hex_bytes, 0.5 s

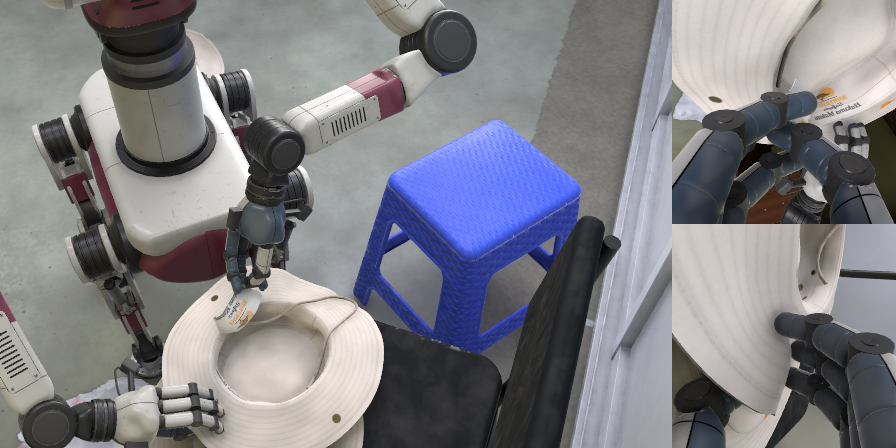R -175 1093 533, 89 39 23, 38 -92 10, 0, tips 0 -6 143, 23 3 143, 0 12 147, -23 5 144. L -129 1018 729, -20 88 -43, 55 -26 -79, 0, tips 0 -3 142, 23 11 141, 0 -13 151, -23 11 141. Camera 1651, 1 77 64, 100 -1 0

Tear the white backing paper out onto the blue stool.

800800800800800800FFF800800800800800800800800800800800800A407AE6187138CD6FEFFF800800800800800800800800800800800800
